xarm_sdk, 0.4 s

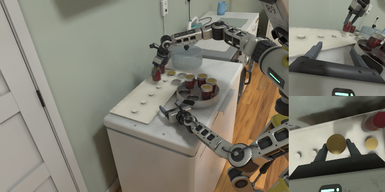R 519 -566 946, 32 -20 -93, -53 -85 0, 59. L 477 -261 897, 37 -93 -9, -93 -37 0, 90. Base. Camera 566 759 1619, 3 -84 -54, -99 3 -10
right.set_servo_cartesian([518.7, -566.3, 946.3, 179.7, -21.9, -31.7])
right.set_gripper_position(455)
left.set_servo_cartesian([477.1, -261.3, 896.9, 178.8, -84.9, -67.2])
left.set_gripper_position(692)
base.move(0.0, 0.0, 0.0)

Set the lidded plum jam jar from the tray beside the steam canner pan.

right.set_servo_cartesian([498.2, -434.9, 957.9, 179.9, -22.0, -15.0])
right.set_gripper_position(369)
left.set_servo_cartesian([477.1, -261.2, 896.8, 178.8, -84.9, -67.1])
